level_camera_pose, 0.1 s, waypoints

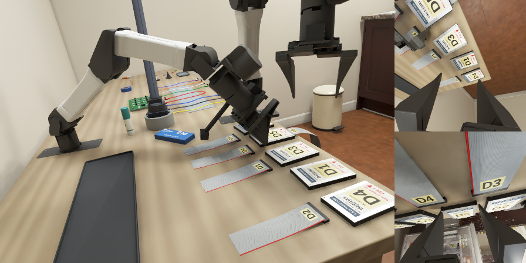R 116 307 636, 63 76 16, -24 0 97, 75. L 215 169 514, -13 96 -26, 90 1 -43, 75. Camera 1104, -6 39 92, 99 15 0
R529577409563576516476500597075 L554542378487596474590501457075

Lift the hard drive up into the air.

R529578409563576516476500597075 L554542378487596474591501457075
